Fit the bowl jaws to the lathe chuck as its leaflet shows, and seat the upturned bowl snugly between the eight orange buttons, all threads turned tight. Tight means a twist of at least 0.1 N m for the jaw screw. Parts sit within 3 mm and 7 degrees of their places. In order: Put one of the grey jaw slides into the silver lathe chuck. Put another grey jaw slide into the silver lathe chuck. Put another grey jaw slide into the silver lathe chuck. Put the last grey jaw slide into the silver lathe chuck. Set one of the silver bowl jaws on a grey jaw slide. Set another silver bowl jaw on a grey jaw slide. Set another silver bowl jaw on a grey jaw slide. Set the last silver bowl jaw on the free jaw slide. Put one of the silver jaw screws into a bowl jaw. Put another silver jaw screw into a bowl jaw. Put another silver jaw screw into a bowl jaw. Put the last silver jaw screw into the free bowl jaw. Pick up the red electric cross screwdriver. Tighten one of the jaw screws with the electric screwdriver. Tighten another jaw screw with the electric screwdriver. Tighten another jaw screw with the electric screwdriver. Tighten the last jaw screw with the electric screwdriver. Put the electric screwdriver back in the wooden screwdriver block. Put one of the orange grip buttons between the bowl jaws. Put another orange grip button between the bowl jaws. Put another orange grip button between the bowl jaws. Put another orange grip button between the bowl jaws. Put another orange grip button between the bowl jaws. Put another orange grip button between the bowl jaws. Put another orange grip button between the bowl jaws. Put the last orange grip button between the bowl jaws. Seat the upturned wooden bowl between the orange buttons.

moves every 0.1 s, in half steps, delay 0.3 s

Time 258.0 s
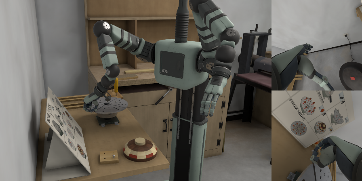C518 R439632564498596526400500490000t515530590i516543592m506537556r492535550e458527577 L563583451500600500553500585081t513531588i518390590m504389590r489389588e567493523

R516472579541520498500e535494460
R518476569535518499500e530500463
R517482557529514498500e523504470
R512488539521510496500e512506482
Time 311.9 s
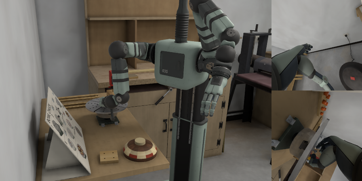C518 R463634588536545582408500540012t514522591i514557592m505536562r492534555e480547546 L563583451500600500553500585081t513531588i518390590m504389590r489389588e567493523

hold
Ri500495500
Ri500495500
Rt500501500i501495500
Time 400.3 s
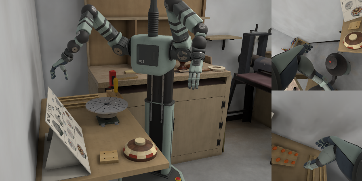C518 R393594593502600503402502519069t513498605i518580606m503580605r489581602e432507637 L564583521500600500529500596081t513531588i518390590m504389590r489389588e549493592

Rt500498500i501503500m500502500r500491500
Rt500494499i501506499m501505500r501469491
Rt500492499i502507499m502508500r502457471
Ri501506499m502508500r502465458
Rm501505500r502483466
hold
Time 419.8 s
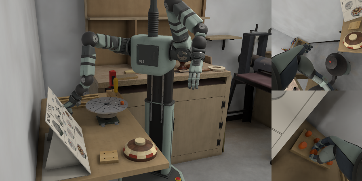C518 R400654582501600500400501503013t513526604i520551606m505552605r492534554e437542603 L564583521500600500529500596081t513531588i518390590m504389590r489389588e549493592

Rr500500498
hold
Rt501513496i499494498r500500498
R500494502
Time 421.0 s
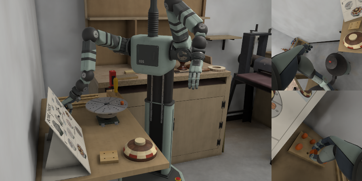C518 R402646583501600500400501506013t513526604i520551605m505552605r492535548e438536605 L564583521500600500529500596081t513531588i518390590m504389590r489389588e549493592

R585436536502546500500t501515495m500492497
R594444540500550500500t501517494i498491497m500491496
R597456542500554500500t501518494
R601470543500554500500m499490496
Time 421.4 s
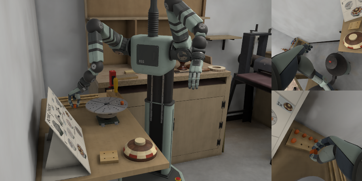C518 R415632588500600500405500532013t513526604i520551605m505552605r492536547e444525606 L564583521500600500529500596081t513531588i518390590m504389590r489389588e549493592

R605482544500556500500e511496496
R609492545502556498500
R609500547502556498500
R609502547500556498500
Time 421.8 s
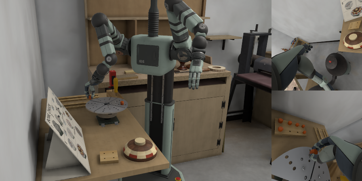C518 R440623598500600499429501571012t513526604i520551605m505552605r492536547e452518608 L564583521500600500529500596081t513531588i518390590m504389590r489389588e549493592

R607504544500556498500
R590508537500548498500
R573512531500538498500
R549512522500526498500
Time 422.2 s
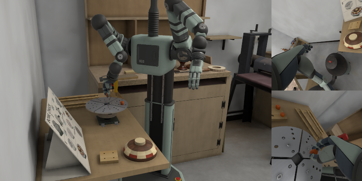C518 R461623606500600499459500591012t513526604i520551605m505552605r492536547e451520607 L564583521500600500529500596081t513531588i518390590m504389590r489389588e549493592

R530512512500516498500t500512496i499494498m500493497r500501500
R515510507
R505506503
hold
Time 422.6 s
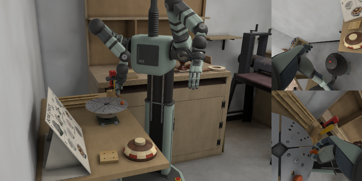C518 R475625612500600500484500599012t513526604i520551605m505552605r492536547e447525605 L564583521500600500529500596081t513531588i518390590m504389590r489389588e549493592

R500500502
hold
hold
hold
hold
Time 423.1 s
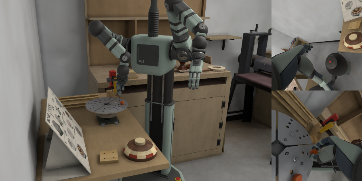C518 R476627612500600500485500599013t512526604i520551605m505552605r492537547e447527604 L564583521500600500529500596081t513531588i518390590m504389590r489389588e549493592

hold
R499502504
R497504504
R498508502
R498508502
R500508502
R500510502
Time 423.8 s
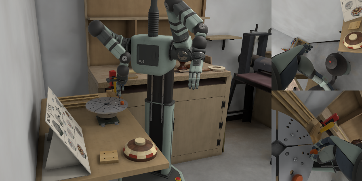C518 R476627612500600500485500599013t512526604i520551605m505552605r492537547e447528604 L564583521500600500529500596081t513531588i518390590m504389590r489389588e549493592

R500510502
R500508502
R502508502
R501510504
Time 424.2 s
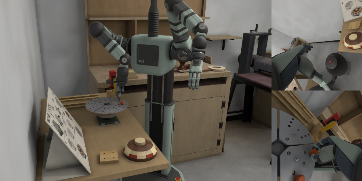C518 R476630612500600500485500599013t512526604i520551605m505552605r492537547e447530602 L564583521500600500529500596081t513531588i518390590m504389590r489389588e549493592

R499508504
R500508502
R500506502
hold
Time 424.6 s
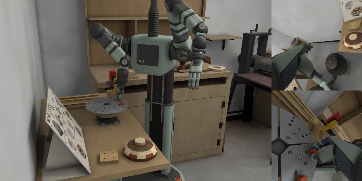C518 R476632612500600500485500599013t512526604i520551605m505552605r492537547e448531601 L564583521500600500529500596081t513531588i518390590m504389590r489389588e549493592

hold
hold
hold
hold
Rt500506499i500497499m500496499
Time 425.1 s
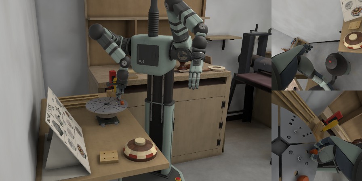C518 R476633612500600500485500599013t512526604i520551605m505552605r492537547e448532601 L564583521500600500529500596081t513531588i518390590m504389590r489389588e549493592

Rt501500500i500499500m500499500
Rt500499500i500501500m500501500
hold
Rt500499500i500501500m500501500
Ri500502500m500501500
Rt500495500i500506500m500506500
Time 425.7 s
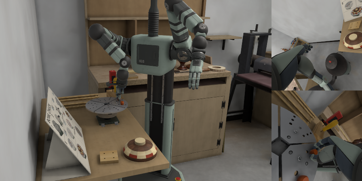C518 R476633612500600500485500599016t513524604i520552606m505553606r492537547e448532601 L564583521500600500529500596081t513531588i518390590m504389590r489389588e549493592

Rt500493500i500509500m500510499r500499504
Ri500507500m500508499
Rt500497500m500503500r500499504
Rr500499504
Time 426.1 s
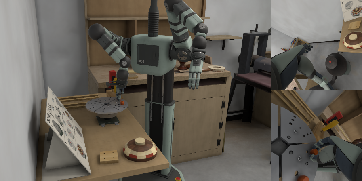C518 R476633612500600500485500599019t512523604i520554605m505555606r492537547e448532601 L564583521500600500529500596081t513531588i518390590m504389590r489389588e549493592

Rr500499504
hold
Rr500499502
hold
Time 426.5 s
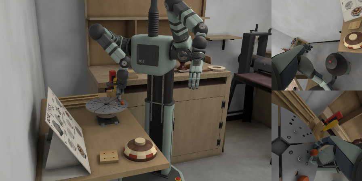C518 R476633612500600500485500599032t512517604i520561606m505562605r492535552e448532601 L564583521500600500529500596081t513531588i518390590m504389590r489389588e549493592

hold
R500496502
R500490502
R500480502
R498472502
